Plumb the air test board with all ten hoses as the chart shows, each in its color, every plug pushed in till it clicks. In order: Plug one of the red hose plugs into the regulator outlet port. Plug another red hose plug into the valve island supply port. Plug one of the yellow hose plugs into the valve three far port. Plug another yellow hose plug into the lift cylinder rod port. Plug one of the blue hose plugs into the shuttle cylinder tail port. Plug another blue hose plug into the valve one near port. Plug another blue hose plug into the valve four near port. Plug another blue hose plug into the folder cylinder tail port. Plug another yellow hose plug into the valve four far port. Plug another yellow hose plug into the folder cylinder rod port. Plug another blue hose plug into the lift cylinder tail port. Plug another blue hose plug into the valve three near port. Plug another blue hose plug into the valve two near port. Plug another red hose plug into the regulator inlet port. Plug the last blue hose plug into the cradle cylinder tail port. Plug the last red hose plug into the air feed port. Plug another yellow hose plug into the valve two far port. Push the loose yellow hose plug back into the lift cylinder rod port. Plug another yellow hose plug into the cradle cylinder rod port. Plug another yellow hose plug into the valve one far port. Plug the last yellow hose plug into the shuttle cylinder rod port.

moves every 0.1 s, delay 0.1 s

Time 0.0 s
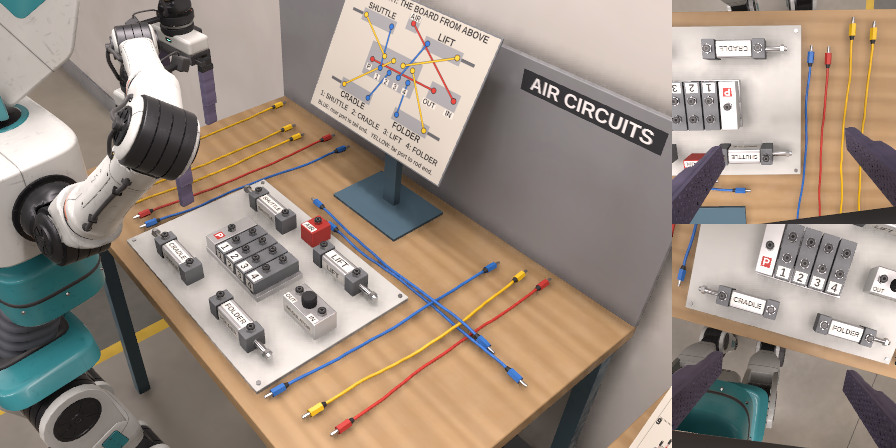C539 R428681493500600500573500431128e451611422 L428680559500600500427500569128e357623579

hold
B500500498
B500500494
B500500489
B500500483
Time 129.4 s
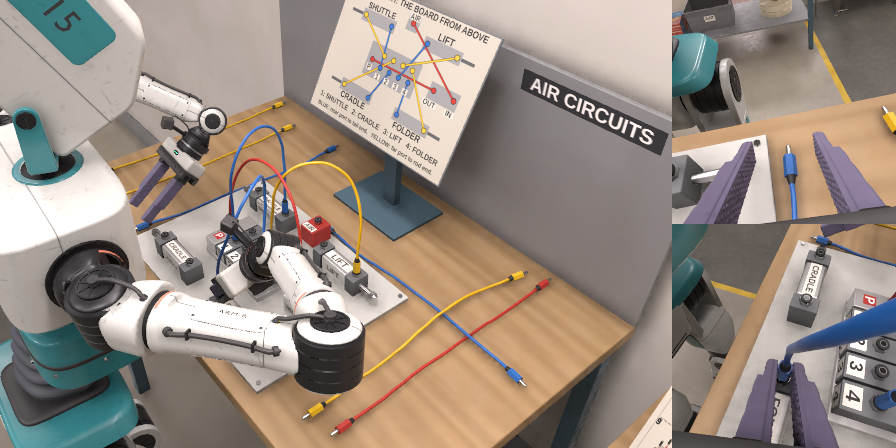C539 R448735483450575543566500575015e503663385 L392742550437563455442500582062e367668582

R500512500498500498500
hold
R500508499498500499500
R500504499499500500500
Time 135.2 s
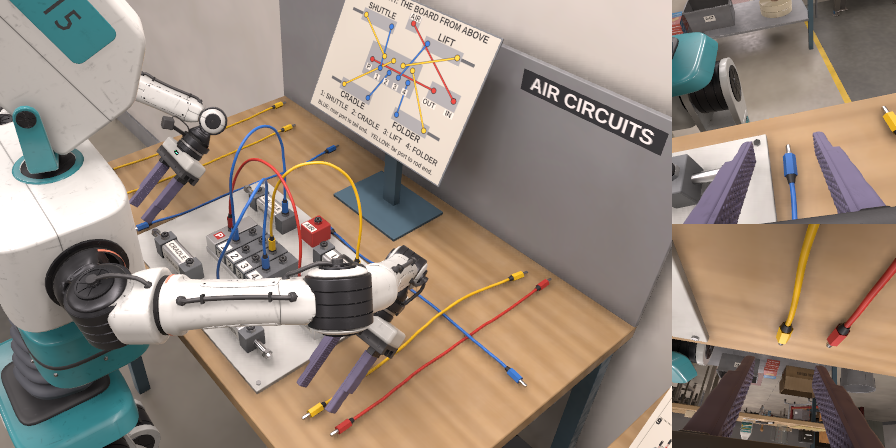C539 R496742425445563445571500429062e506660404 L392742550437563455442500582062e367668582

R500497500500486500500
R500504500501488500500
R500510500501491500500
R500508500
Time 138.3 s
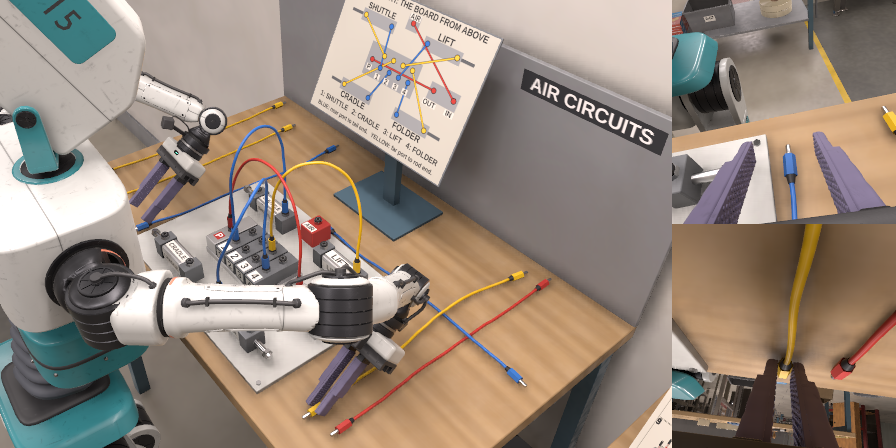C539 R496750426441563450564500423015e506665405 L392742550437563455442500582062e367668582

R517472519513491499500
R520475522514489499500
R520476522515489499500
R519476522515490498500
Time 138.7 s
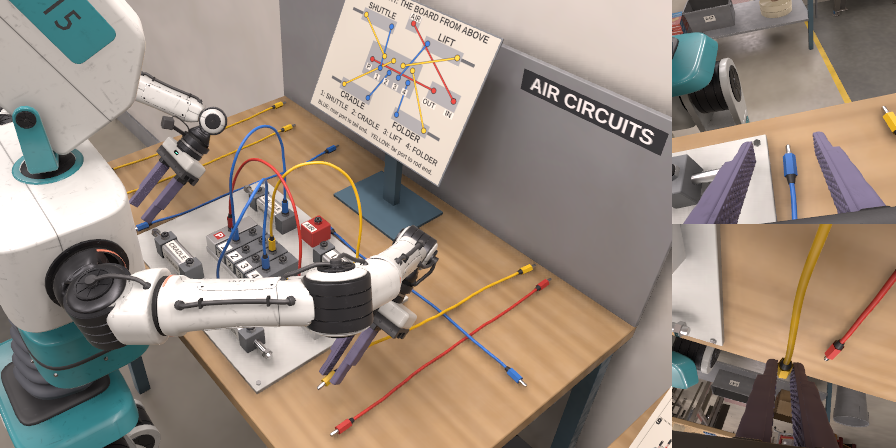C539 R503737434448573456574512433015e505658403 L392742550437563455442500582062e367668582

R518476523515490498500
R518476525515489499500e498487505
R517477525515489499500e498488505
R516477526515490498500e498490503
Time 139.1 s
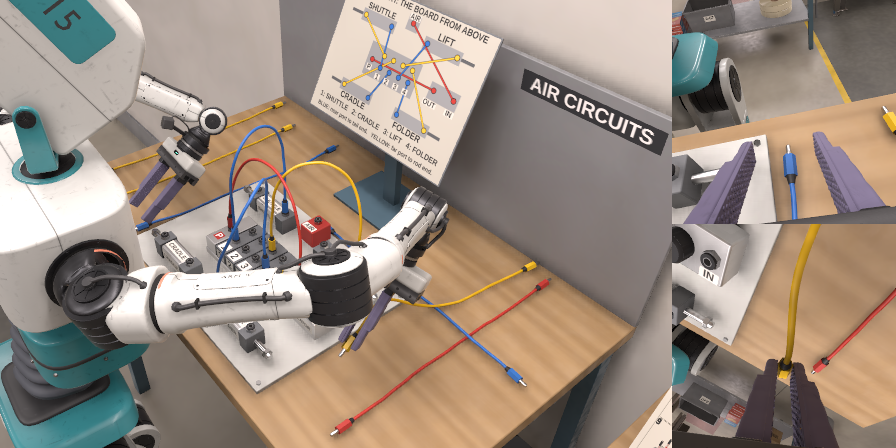C539 R511727444456583466583524451015e505653403 L392742550437563455443500582062e367668582

R514478526515490498500e498492503
R513479526516489499500e498492503
R511481526516489499500
R509482527515490498500
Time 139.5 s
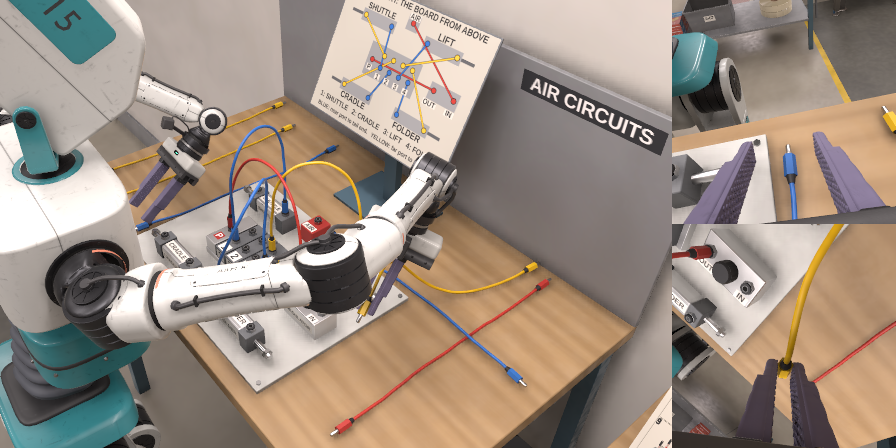C539 R518717455462590480591532472015e504649405 L392742550437563455443500582062e367668582

R506483527515490498500
R503485527515489498500
R501487526515490499500
R498489526516490499500
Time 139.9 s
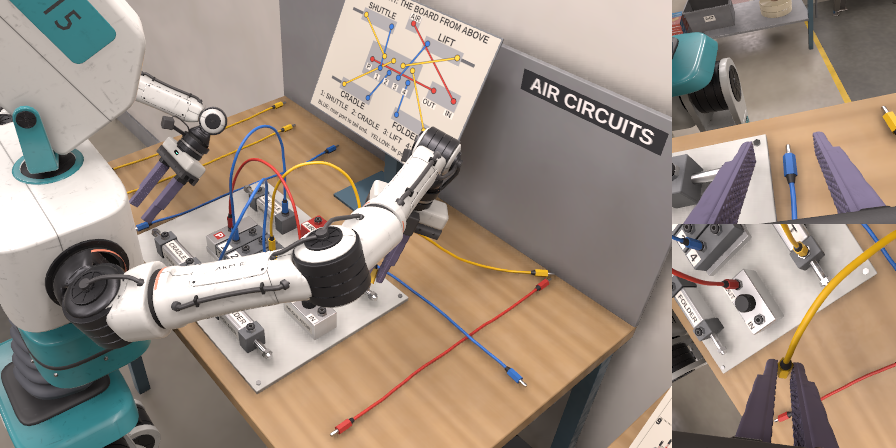C539 R521709467467594496594533494015e503647406 L392742550437563455442500582062e367668582

R494491526516490499500
R490494526515490498500
R487497526515489498500e500502493
R483499526516489499500e500503490
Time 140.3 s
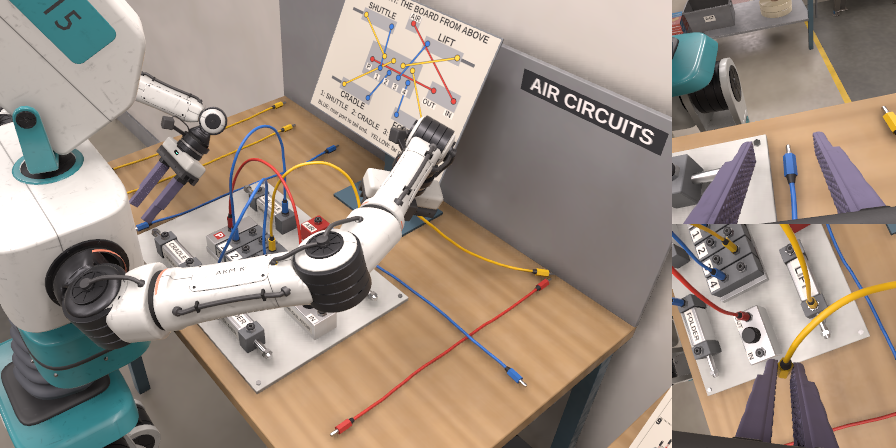C539 R518705479468594512594530517015e504649405 L392742550437563455442500582062e367668582

R478502525516490499500
R473506524516490499500
R469510523516490499500
R464513523516489499500
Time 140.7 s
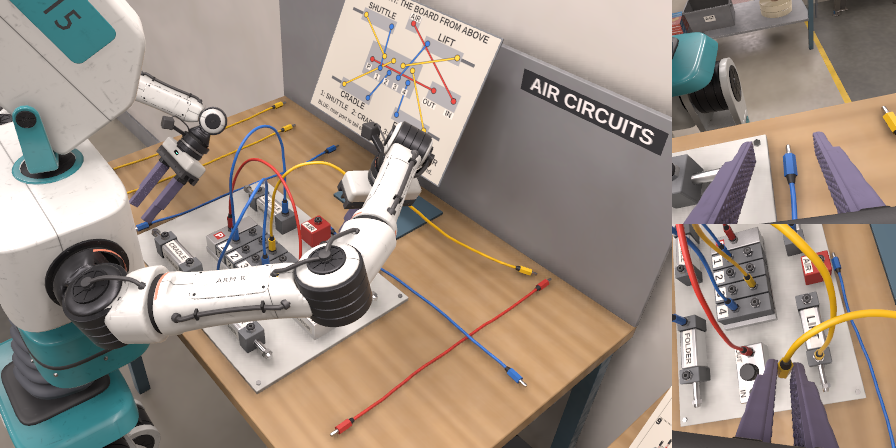C539 R509706490467590529590521538015e504651400 L392742550437563455442500582062e367668582

R459516522515489499500e501514490
R456519521515490499500e501514493
R456521520514491499500e501515495
R463523517511493500500
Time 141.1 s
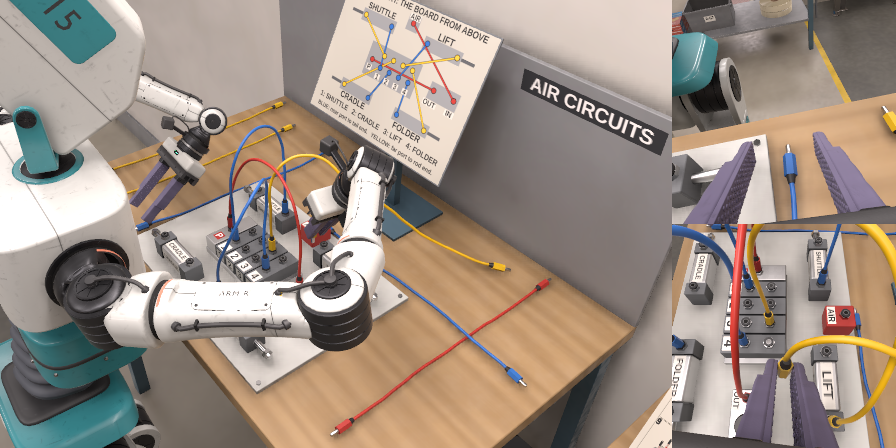C539 R491713500463582543583508556015e505658396 L392742550437563455442500582062e367668582

R472525514508495500500
R483526511504497500500
R491525508
R496515505
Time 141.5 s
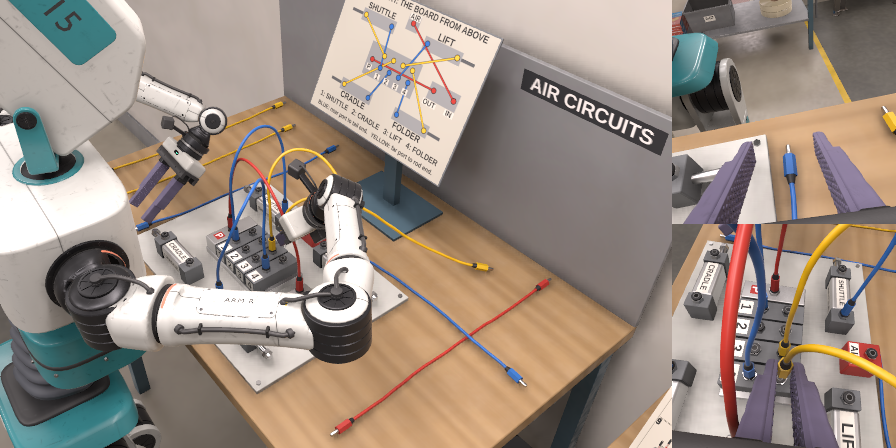C539 R479724506460577550578500563015e505665398 L392742550437563455442500582062e367668582

hold
hold
hold
hold
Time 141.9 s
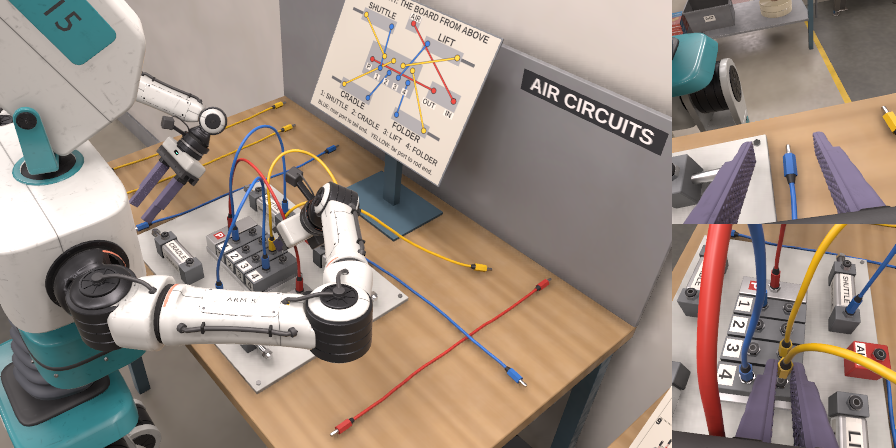C539 R478728508460577550578500563015e506666400 L392742550437563455442500582062e367668582

hold
hold
hold
R500505499501500500500
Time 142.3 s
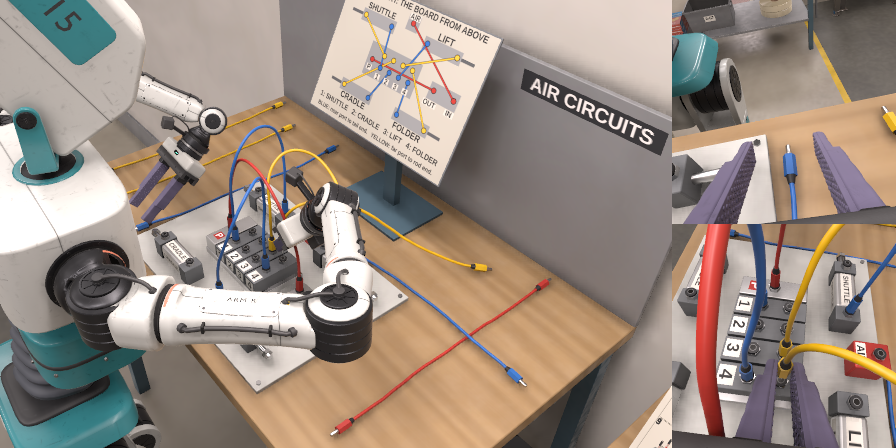C539 R478728508460577550578500563015e506666400 L392742550437563455442500582062e367668582

R499510499
R499509499
R500506500
R500507500e500501501
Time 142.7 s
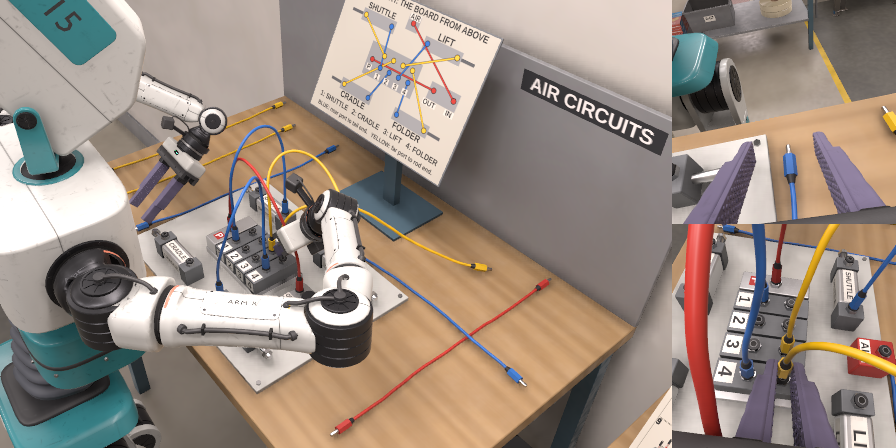C539 R477731507460576550578500563015e506668399 L392742550437563455442500582062e367668582

R500509500e500502501
R500507500e500502501
Re500501500
R499503499500500500500
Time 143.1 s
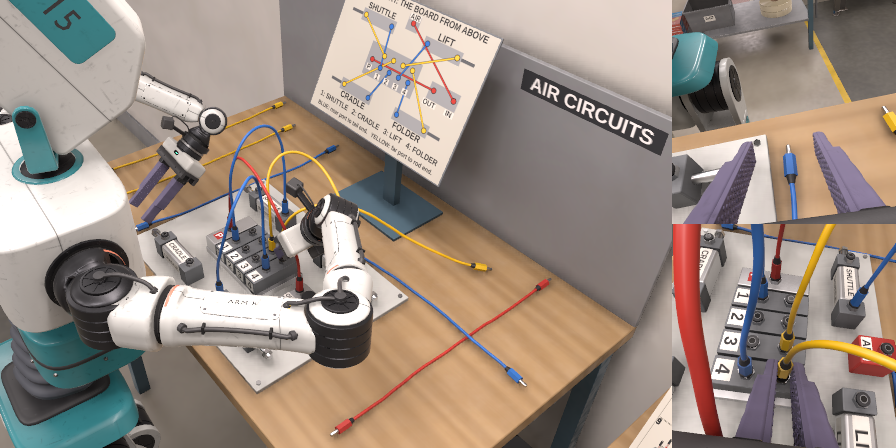C539 R478733508460576551578499563015e506669399 L392742550437563455442500582062e367668582

hold
hold
R499509500498499500500
R499514500498499499500
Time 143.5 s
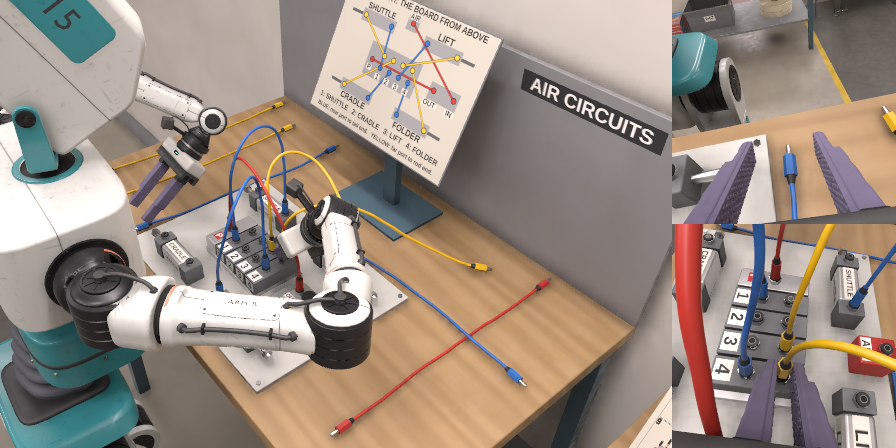C539 R478733508460576551578499563015e506669399 L392742550437563455442500582062e367668582

R499515500498500499500
R499517500497500498500
hold
hold
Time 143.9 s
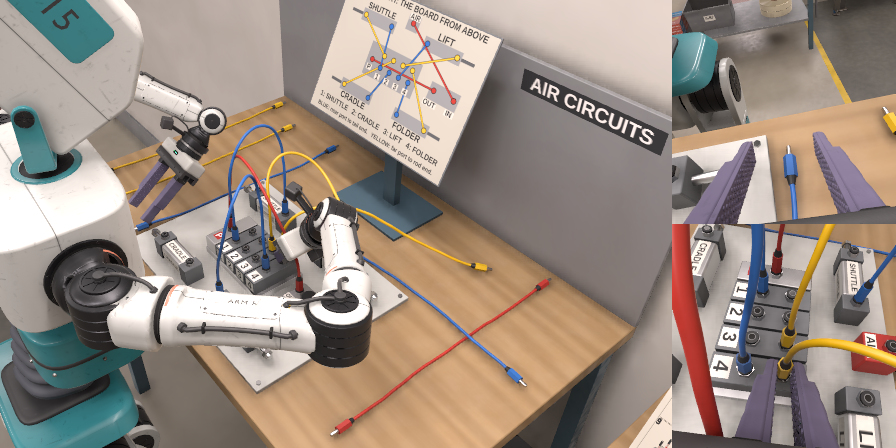C539 R477736508460577550578499563015e506670400 L392742550437563455443500582062e367668582

R499508499
R499505499499500500500
R500502499500500501500
R500499499500500501500
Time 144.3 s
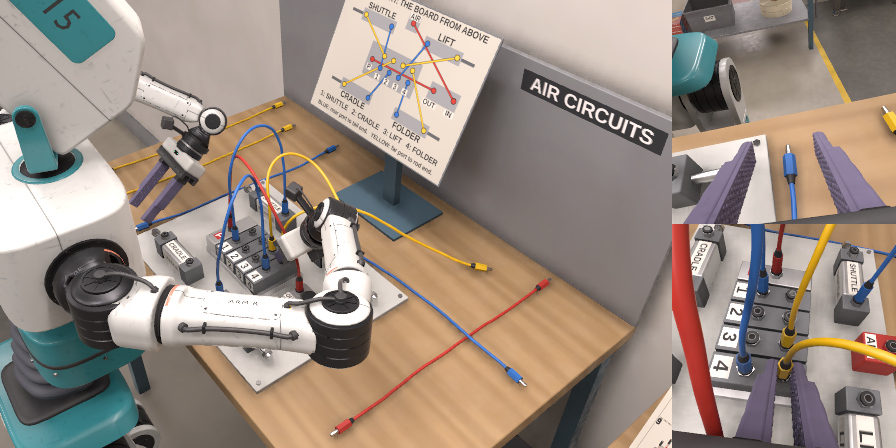C539 R477736508460576550578499563015e506670400 L392742550437563455442500582062e367668582

hold
hold
R500499499500500500510
R500499499500500500509
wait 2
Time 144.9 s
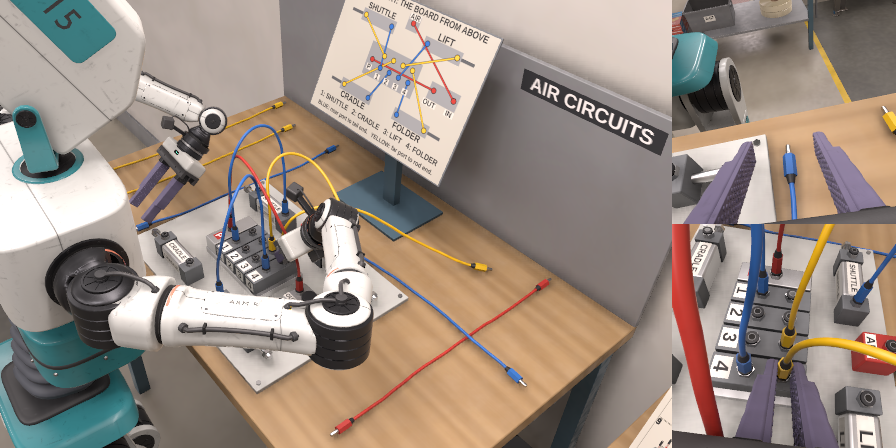C539 R477736508459576550578499563016e506670400 L392742550437563455442500582062e367668582

hold
hold
R502493497
R507481490e499490489
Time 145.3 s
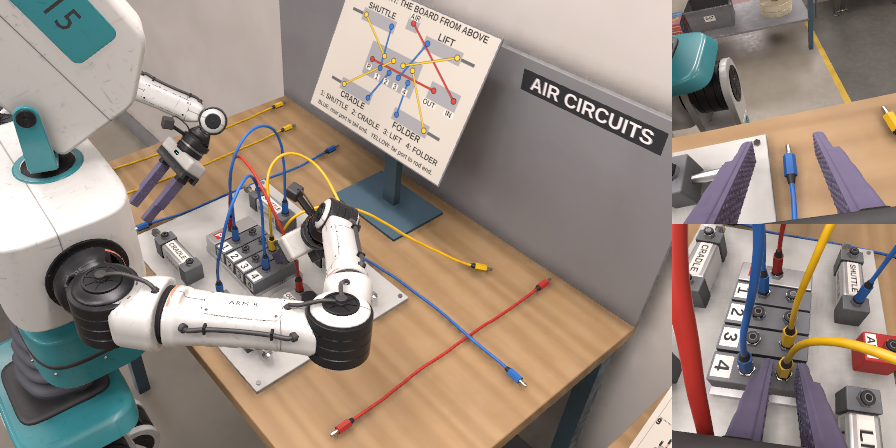C539 R477735507459576550578500563023e506670399 L392742550437563455442500582062e367668582

R515470485499501500500e498484485 Le501498501
R522463484496503501500e498482489
R529462484492505501500e498480494
R536464484489507501500
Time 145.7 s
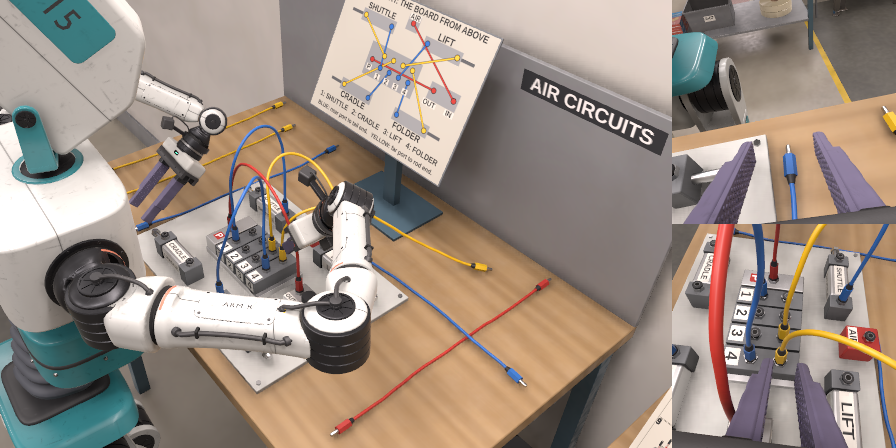C539 R485721501460578549580503560024e505665394 L392742550436563455443500582062e367667582

R540470482487508500500
R542476480486508500500
R543486479487504497504
R542499480489497491500e499487512
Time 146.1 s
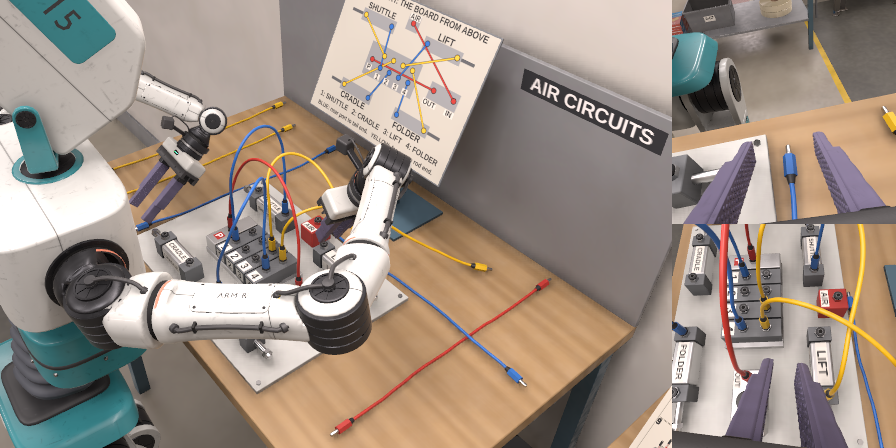C539 R503709492465586538586513550024e504656395 L392742550437563455443500582062e367667582

R540509483492492487500e499490510
R536513485494490485500
R535515487495489485500
R535514488496488485500
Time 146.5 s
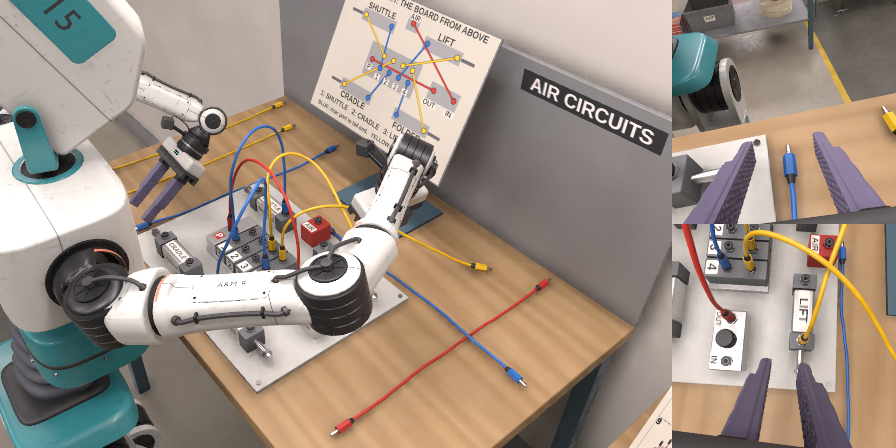C539 R519712485479595524581503559028e504653399 L392742550437563455442500582062e367667582

R536514489496488486500
R537513489496489486500
R538513490496489486500e500499505
R538513492496488486500e500498507
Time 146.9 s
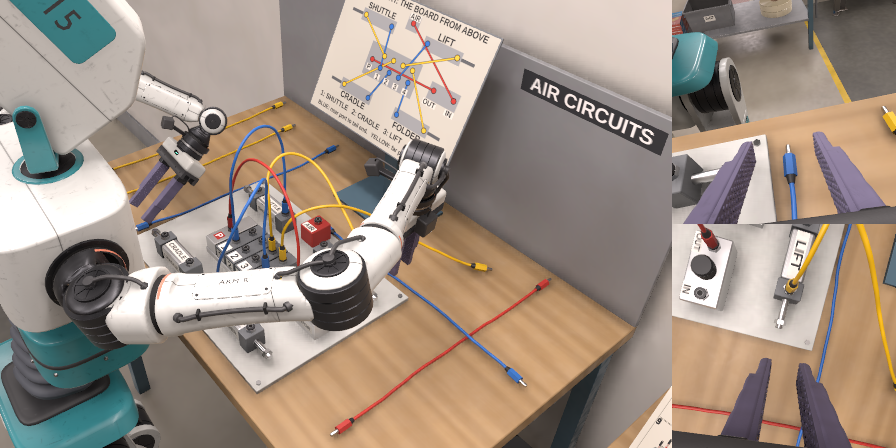C539 R536718480495599516568492572028e505654402 L392742550437563455442500582062e367667582

R538511494496488485500
R538511495496489485500
R538511496496489486500
R537511498496488486500
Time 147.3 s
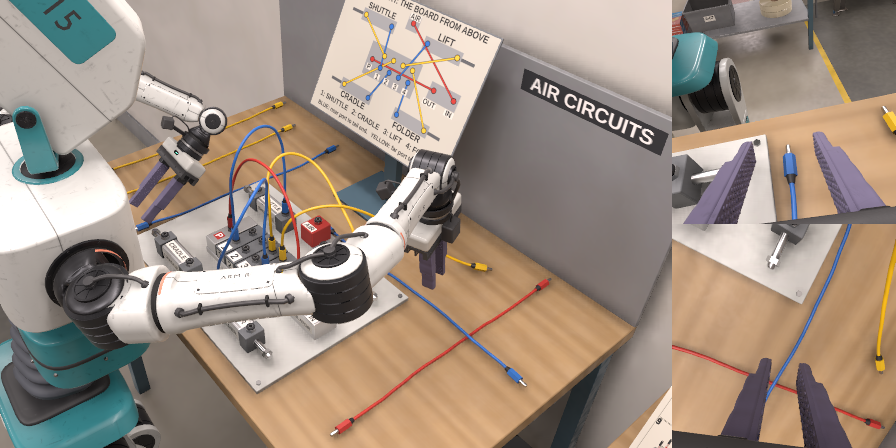C539 R552723477514598511551484584028e505654405 L392742550437563455443500582062e367668582

R536510501496488486500
R534509504497489485500
R532508507497489485500
R530508509496489486500e499502510
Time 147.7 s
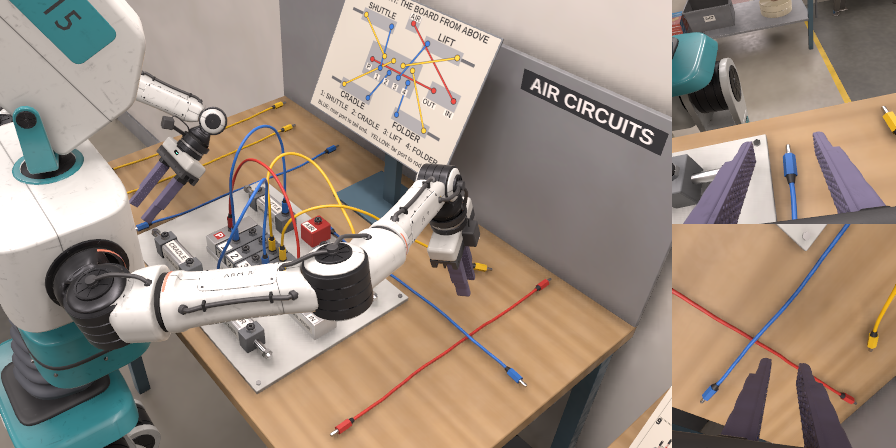C539 R568728478533594509532480593028e505657409 L392742550437563455443500582062e367668582

R528508512496489486500
R526506515497488486500
R522506518497488486500
R518506522497489485500
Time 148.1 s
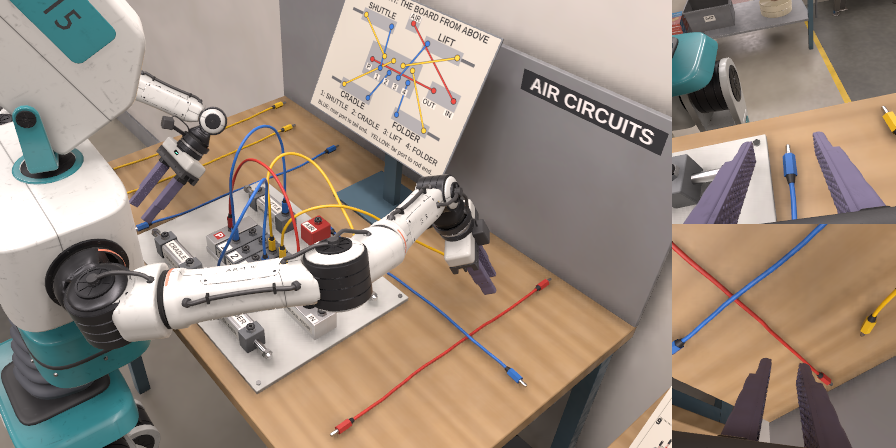C539 R580731483549586511510482598028e505659414 L392742550437563455442500582062e367667582

R514505526497489485500
R510505530496488486500
R506504534496488486534
R502503538497488486500
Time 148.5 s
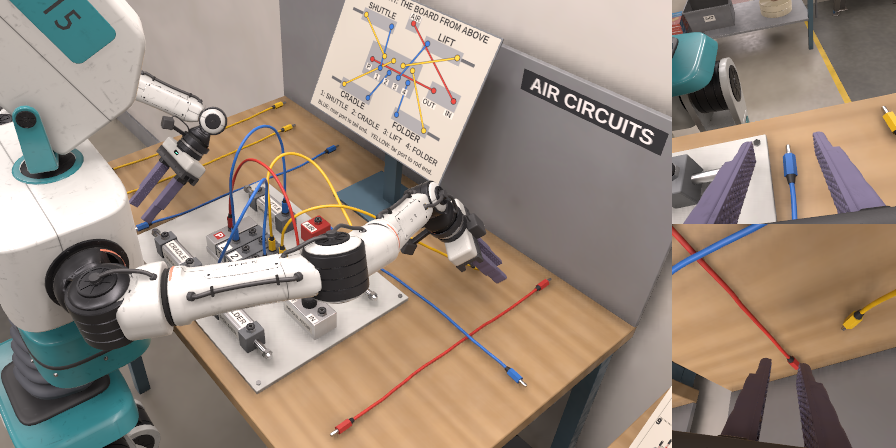C539 R586733495565575516489488599028e505663421 L392742550437563455443500582062e367667582

R498504541497489486500e493508527
R496504543496489486500e490508531
R495511536497491489500
R497521521499494493500
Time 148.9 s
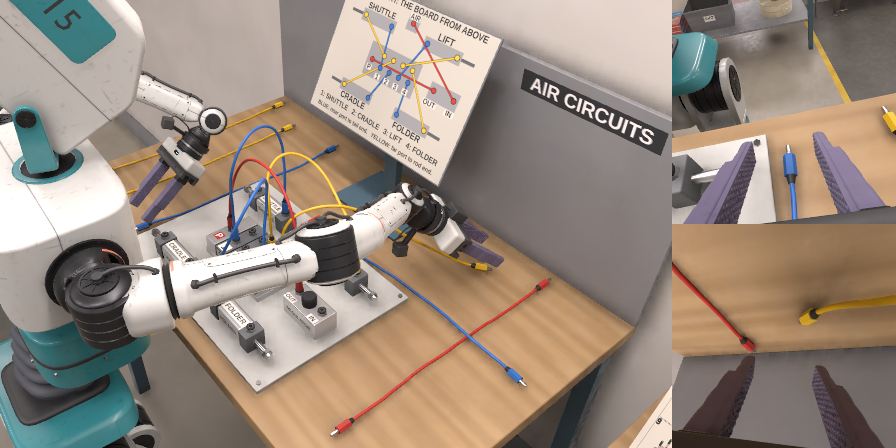C539 R585735513575562524471498596062e502666434 L392742550437563455443500582062e367667582

R499522508
R500511502
R500502500500500500500
hold
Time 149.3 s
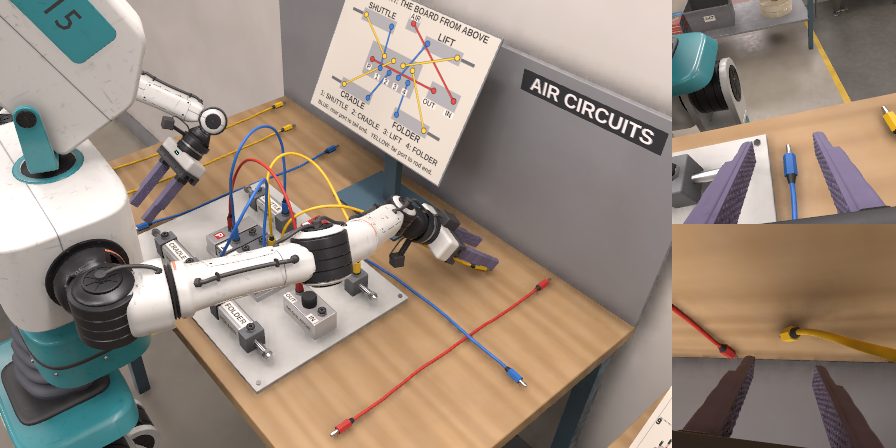C539 R584742517577559526468500595062e499673439 L392742550437563455443500582062e367667582

hold
hold
R500501501498493503480
R499501502497486505500
R499500501497484506500
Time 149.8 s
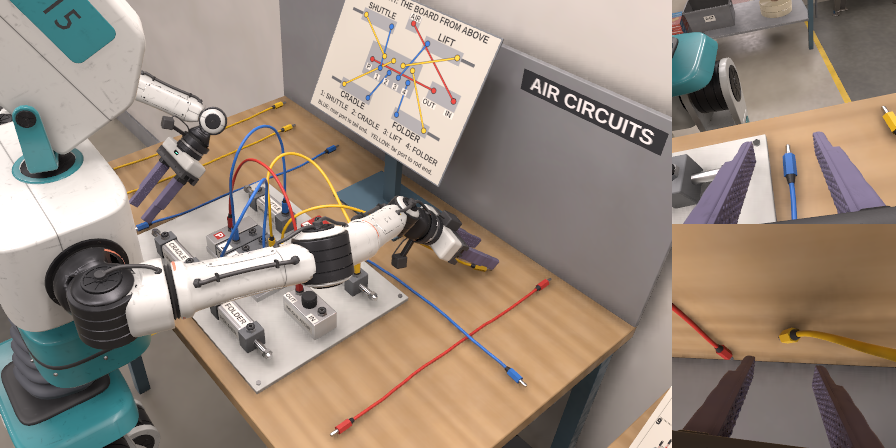C539 R584742517573561530461501592060e500672438 L392742550437563455442500582062e367667582

R498502502496483507500
R499503503496483506500
R499507503497484505500
R499514501499490504500
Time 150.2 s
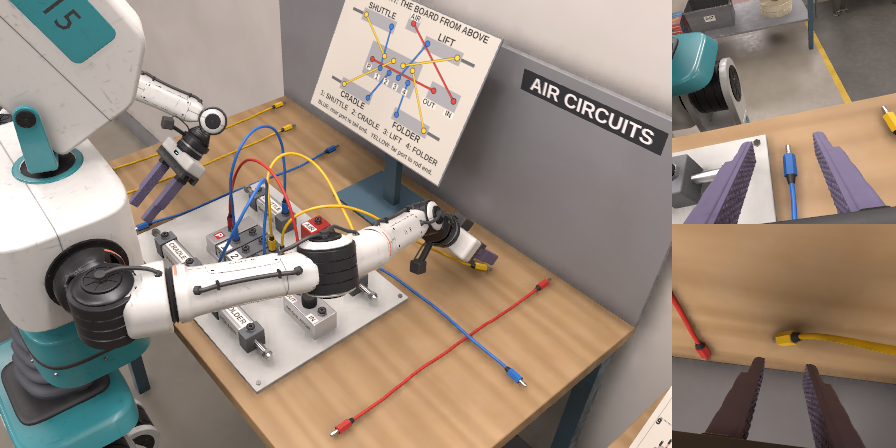C539 R584744518558569543439501580042e502672432 L392742550437563455442500582062e367667582

R499519500
R499520501
R500516500
R500509500
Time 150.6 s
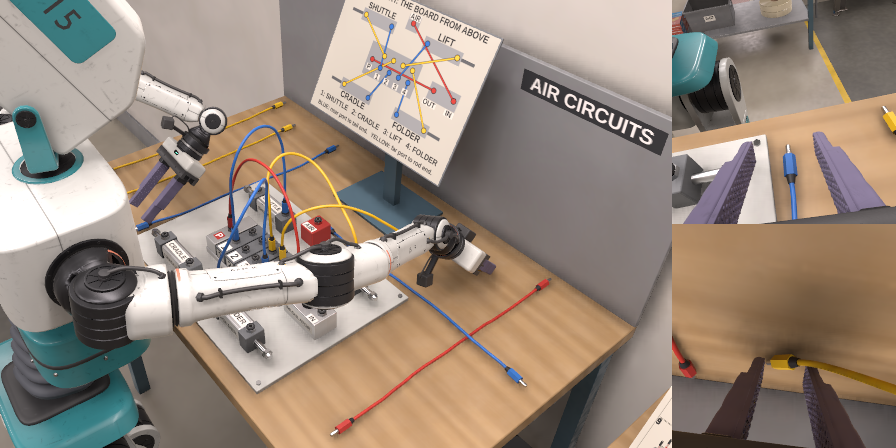C539 R583751518553571546435499576042e501679433 L392742550437563455442500582062e367667582

hold
hold
hold
R500501500499500500460
hold
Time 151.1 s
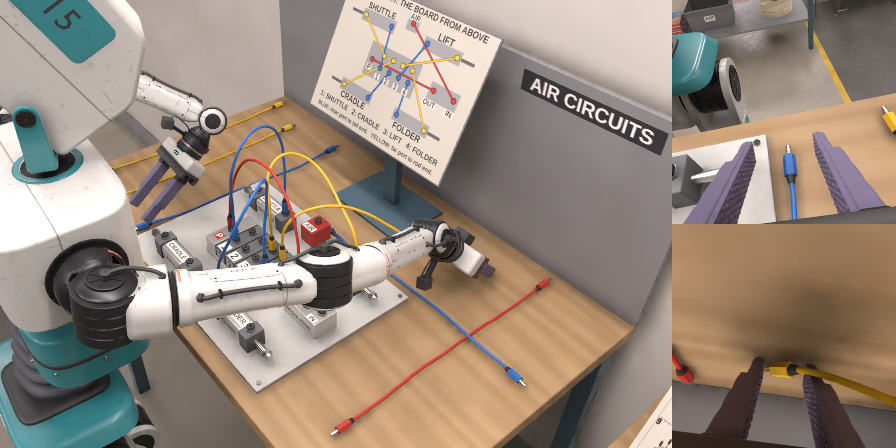C539 R584753518553571546435499576042e500680434 L392742550437563455442500582062e367667582

hold
hold
hold
hold
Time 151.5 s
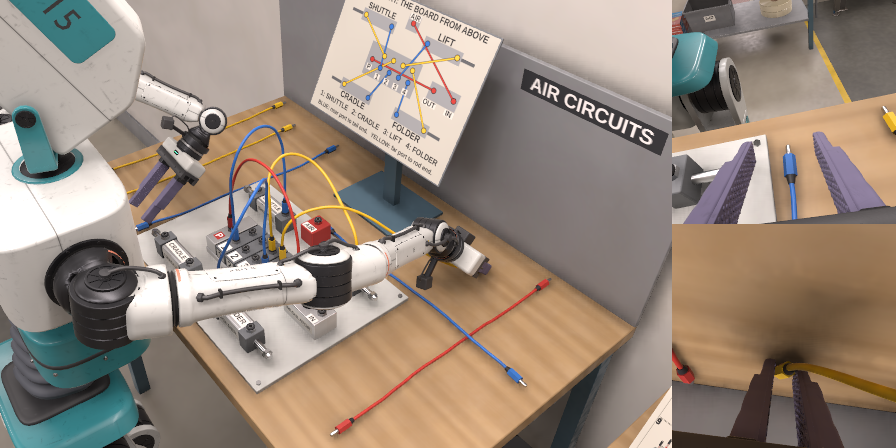C539 R584753518553571546435500576013e500680435 L392742550437563455442500582062e367667582

hold
hold
hold
hold
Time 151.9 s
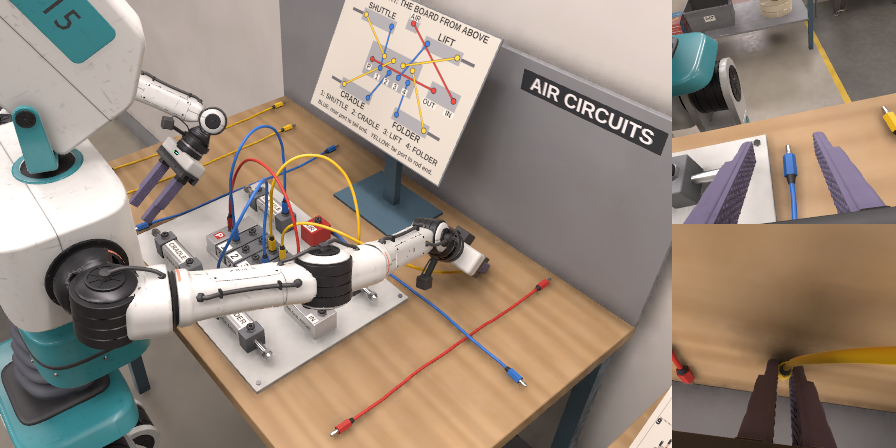C539 R584753518553571546435500576013e500680435 L392742550437563455442500582062e367667582

hold
hold
hold
hold
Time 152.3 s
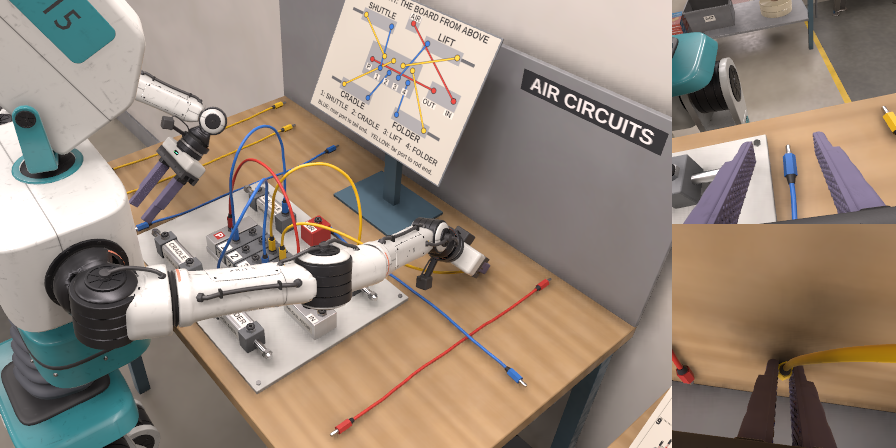C539 R584753518553571546435500576013e500680435 L392742550437563455442500582062e367667582

hold
R497486499
R492470496500501502500e510471483
R482461489500504506500e511458474
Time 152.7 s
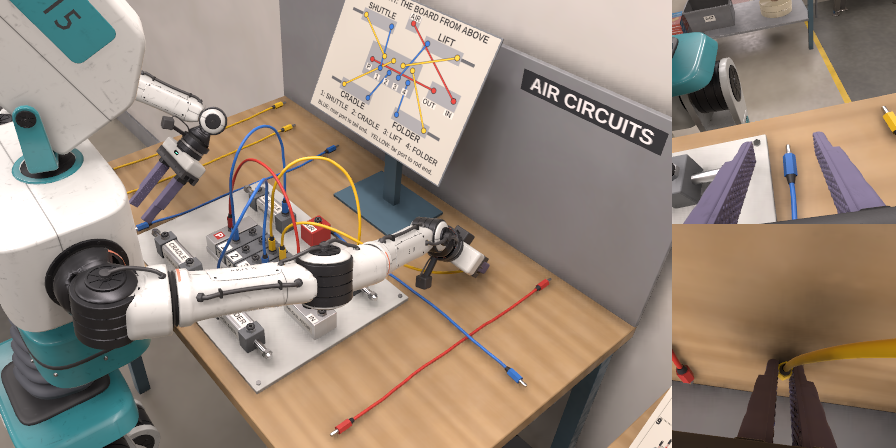C539 R583751518553571546435500576013e501678433 L392742550437563455442500582062e367667582

R470463483500507509500
R466463480500508510500
R465463479500508510500
R464463480500508511500
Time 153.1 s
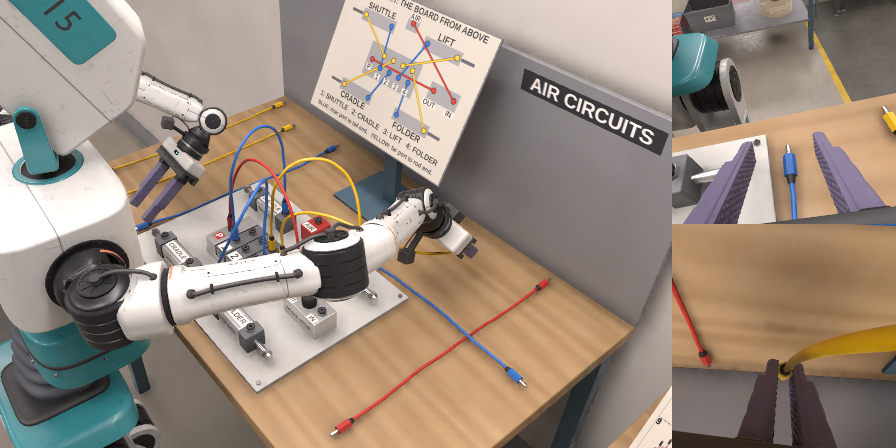C539 R572734512550576542442493581013e505661420 L392742550437563455442501582062e367668582

R464464480499508512500e497472477
R463464480499508512500e495472479
R463465479499509512500e494475480
R462466479499510513500
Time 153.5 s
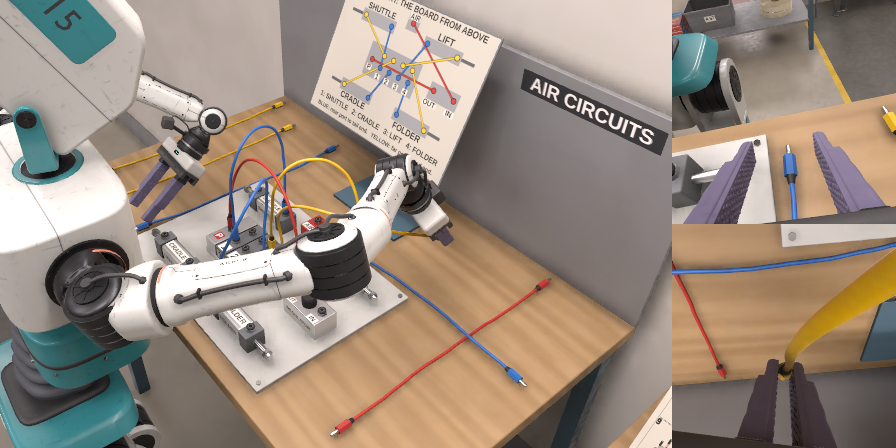C539 R556718503542583536455485588013e504648409 L392742550437563455442500582062e367668582

R461466479500511514500
R461468479500511515500
R461471479499511516500e493485486
R462475480499512516500e493486488
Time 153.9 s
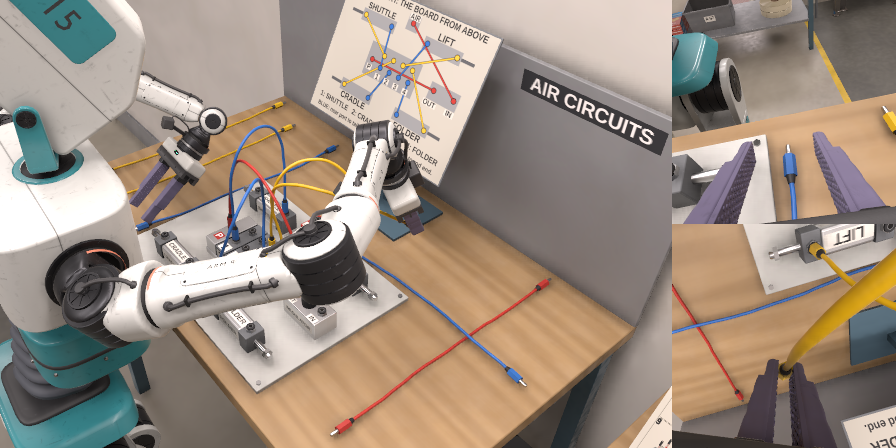C539 R540704493530590531473477594013e501640400 L392742550437563455442500582062e367668582

R463478481499512516500e494490487
R464483481500511516500e495494487
R465487482500512515500
R465492483499512515500
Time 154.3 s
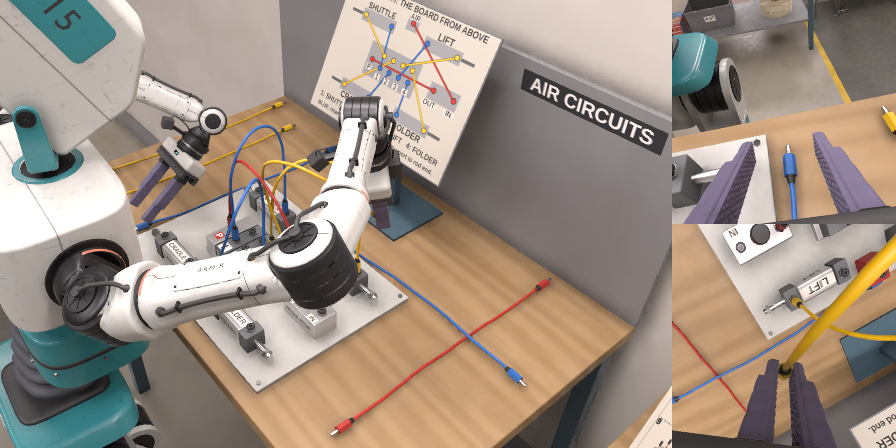C539 R524694485514595527496474596013e498636394 L392742550437563455442500582062e367668582

R466496484499511516500
R466501484500511516500
R466505484500512515500e497505481
R466510484500512515500e497507481
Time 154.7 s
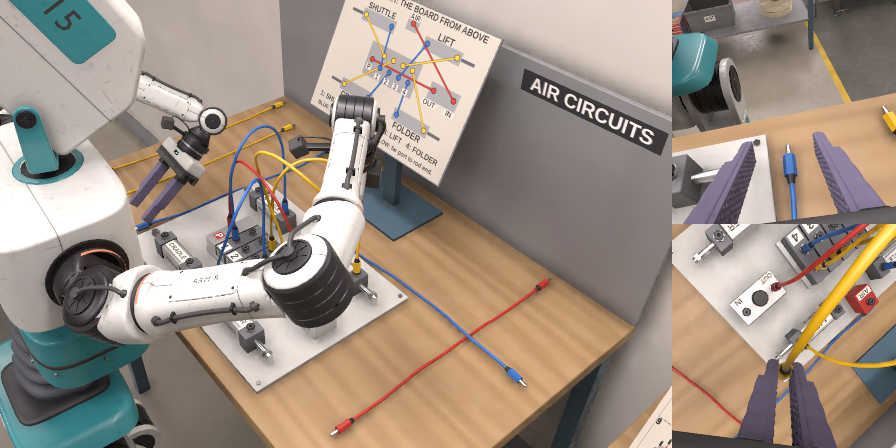C539 R509692477497597525519476595013e497637387 L392742550437563455442500582062e367668582

R465514484500511515500e497511480
R465519484500511515500e497515478
R464523484500511515500e497518477
R462528484500511515500e496520476
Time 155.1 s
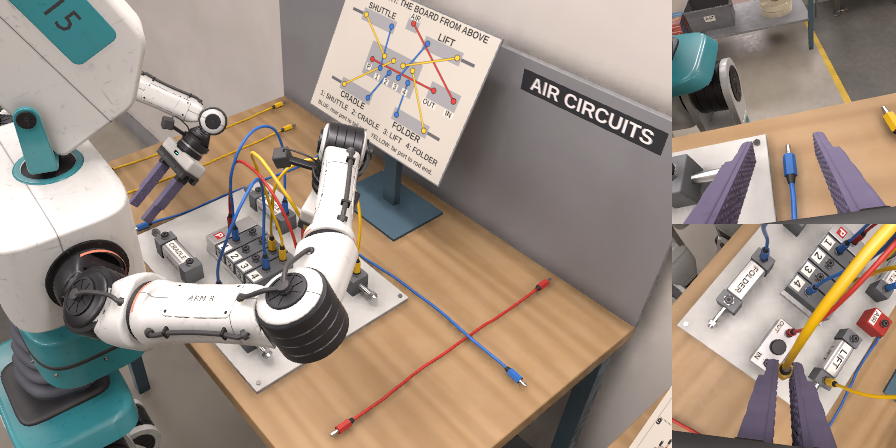C539 R494699470481594528541482590013e495642378 L392742550437563455442500582062e367668582

R462531485500511515500
R463533485500511514500
R464534486500510513500
R470533490500508510500
